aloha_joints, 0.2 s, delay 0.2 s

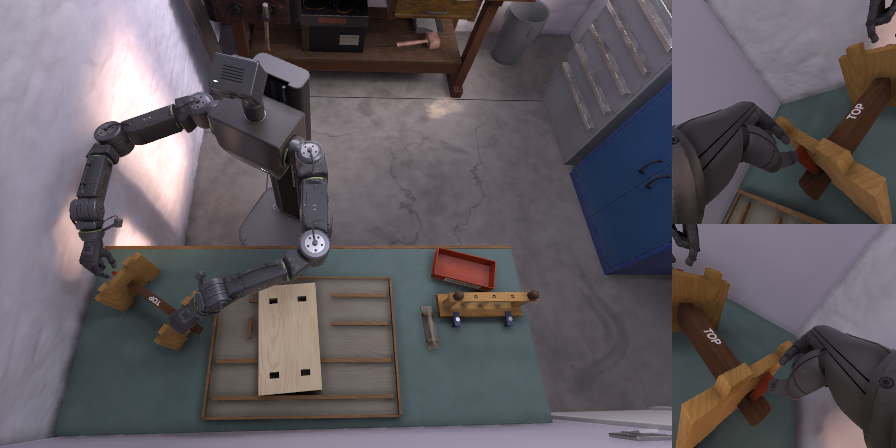R joints 80 47 -73 85 76 -49 22, 662 -182 186, 14 26 -96, 92 31 22, 14, tips 13 21 105, 13 57 105, 5 37 63, -8 34 56, -17 32 50. L joints 87 36 -83 75 84 -44 16, 680 107 188, 11 -26 -96, -88 43 -22, 5, tips 13 -26 105, 13 -52 105, 5 -36 63, -8 -34 56, -18 -33 50. Torso joints 640. Base. Camera 675 563 1306, -40 -16 -90, -46 89 5
[1.526, 0.626, -1.442, 1.315, 1.475, -0.775, 0.282, 0.07, 0.013, -0.026, 0.105, 0.013, -0.052, 0.105, 0.005, -0.036, 0.063, -0.008, -0.034, 0.056, -0.018, -0.033, 0.050, 1.399, 0.817, -1.268, 1.479, 1.326, -0.850, 0.389, 0.17, 0.013, 0.021, 0.105, 0.013, 0.057, 0.105, 0.005, 0.037, 0.063, -0.008, 0.034, 0.056, -0.017, 0.032, 0.050, 0.640, 0.000, 0.000, 0.000]

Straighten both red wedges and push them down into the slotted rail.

[1.591, 0.542, -1.524, 1.265, 1.351, -0.954, 0.806, 0.06, 0.013, -0.026, 0.105, 0.013, -0.053, 0.106, 0.005, -0.036, 0.063, -0.008, -0.034, 0.056, -0.017, -0.033, 0.050, 1.442, 0.732, -1.303, 1.426, 1.202, -1.071, 0.866, 0.17, 0.013, 0.021, 0.105, 0.013, 0.057, 0.105, 0.004, 0.037, 0.062, -0.009, 0.033, 0.055, -0.017, 0.032, 0.050, 0.640, 0.000, 0.000, 0.000]
